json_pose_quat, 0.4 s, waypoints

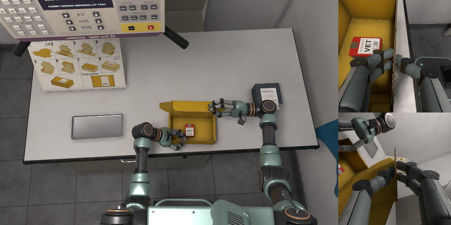R 551 -82 1008, 1 100 0, 34 0 94, 0, tips 0 -5 145, 12 9 147, -12 9 147. L 446 38 850, -1 -74 -67, -100 1 0, 0, tips 0 7 145, 12 -7 146, -12 -7 146. Base. Camera 98 109 2234, 33 -1 -94, 1 -100 1
{"right": {"position": [0.551, -0.082, 1.008], "rotation": [0.118, -0.127, -0.696, -0.697], "gripper": 0.000, "thumb": [0.000, -0.005, 0.145], "index": [0.012, 0.009, 0.147], "middle": [-0.012, 0.009, 0.147]}, "left": {"position": [0.446, 0.038, 0.850], "rotation": [0.288, 0.642, -0.650, 0.288], "gripper": 0.000, "thumb": [0.000, 0.007, 0.145], "index": [0.012, -0.007, 0.146], "middle": [-0.012, -0.007, 0.146]}, "base": [0.000, 0.000, 0.000]}

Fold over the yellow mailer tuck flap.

{"right": {"position": [0.545, -0.081, 1.016], "rotation": [0.184, -0.193, -0.679, -0.684], "thumb": [0.000, 0.015, 0.134], "index": [0.012, -0.010, 0.137], "middle": [-0.012, -0.010, 0.138]}, "left": {"position": [0.446, 0.038, 0.848], "rotation": [0.288, 0.642, -0.650, 0.286], "thumb": [0.000, -0.014, 0.132], "index": [0.012, 0.008, 0.138], "middle": [-0.012, 0.009, 0.137]}}
